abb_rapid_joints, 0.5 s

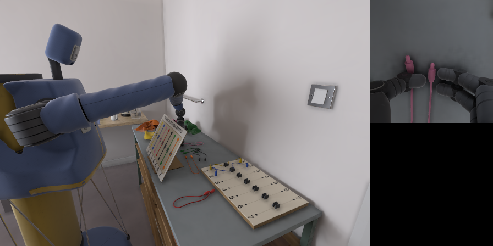R joints 104 -18 -111 78 -68 18 95, 655 373 2, 0 0 -100, -3 100 0, 19, tips 0 -21 159, 15 20 160, -15 20 160. Torso joints 563. Base. Camera 519 -889 566, 13 95 -29, 99 -14 -1
MoveAbsJ [103.9,-17.7,-111.2,78.1,-67.8,17.8,94.9], vmax, fine, tool0;
g_MoveTo 18.5;
Set_thumb [0.0,-21.2,158.8];
Set_index [15.2,20.0,160.1];
Set_middle [-15.2,19.6,160.1];
Set_torso [562.6];
Set_base [0.0,0.0,0.0];

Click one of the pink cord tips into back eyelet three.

MoveAbsJ [103.8,-17.7,-111.2,78.1,-67.9,17.8,94.9], vmax, fine, tool0;
g_MoveTo 3.0;
Set_thumb [0.0,-14.3,158.4];
Set_index [15.2,10.5,159.7];
Set_middle [-15.2,10.3,159.8];
